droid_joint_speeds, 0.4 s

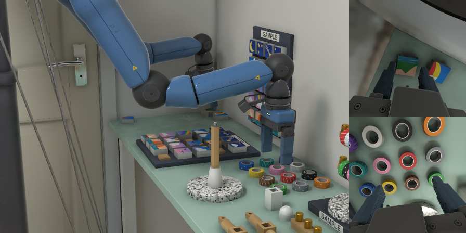R joints 17 23 82 0 -105 -17, 549 -362 77, 0 0 -100, 0 -100 0, 94. L joints 10 31 64 -1 -86 5, 640 321 48, 14 4 -99, 27 -96 0, 46. Torso joints 709. Base. Camera -149 -1628 568, 31 91 -26, 95 -32 -1

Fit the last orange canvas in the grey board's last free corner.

[0.00, 0.00, 0.00, 0.00, 0.00, 0.00, 0.00, 0.00, 0.03, -0.25, 0.00, 0.23, 0.00, 0.37, 0.000, 0.000, 0.000, 0.000]
